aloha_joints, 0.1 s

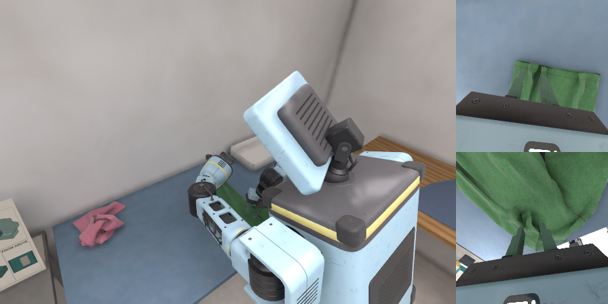R joints 83 29 -83 122 58 -77 127, 370 -11 84, 13 34 -93, -56 -75 -35, 31. L joints 99 1 -96 56 55 -78 50, 649 42 77, 41 23 -88, -14 -94 -32, 31. Torso joints 455. Base. Camera -112 508 911, 64 -51 -57, -61 -79 2
[1.729, 0.018, -1.669, 0.983, 0.953, -1.365, 0.874, 0.28, 1.446, 0.511, -1.450, 2.138, 1.018, -1.338, 2.212, 0.28, 0.455, 0.000, 0.000, 0.000]

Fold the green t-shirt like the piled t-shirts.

[1.729, 0.018, -1.669, 0.984, 0.953, -1.366, 0.875, 0.28, 1.461, 0.408, -1.483, 2.018, 1.049, -1.385, 2.168, 0.25, 0.455, 0.000, 0.000, 0.000]
